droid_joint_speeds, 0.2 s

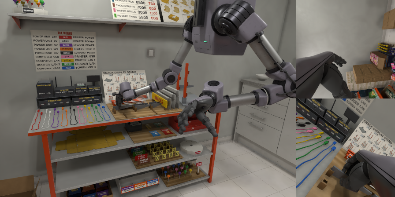R joints 17 7 53 -43 -61 93, 512 -455 54, 6 -14 -99, 26 -95 15, 13, tips 15 33 124, 22 61 125, 5 60 125, -11 40 66, -27 37 59. L joints -48 11 128 -70 -54 31, 235 435 275, 5 86 -51, -98 -6 -21, 96, tips 15 12 123, 26 -105 124, 5 -106 125, -16 -106 122, -40 -102 103. Torso joints 637. Base. Camera 472 974 555, -12 -95 -29, -99 12 2

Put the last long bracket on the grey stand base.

[0.02, 0.00, -0.03, 0.00, 0.01, 0.00, 0.95, 0.000, 0.021, 0.000, 0.000, -0.020, 0.000, 0.000, -0.015, 0.000, 0.000, 0.000, 0.000, 0.000, 0.000, 0.000, 0.00, 0.00, 0.00, 0.00, 0.00, 0.00, 0.00, 0.000, 0.000, 0.000, 0.000, 0.000, 0.000, 0.000, 0.000, 0.000, 0.000, 0.000, 0.000, 0.000, 0.000, 0.000, 0.000, 0.000, 0.000, 0.00]
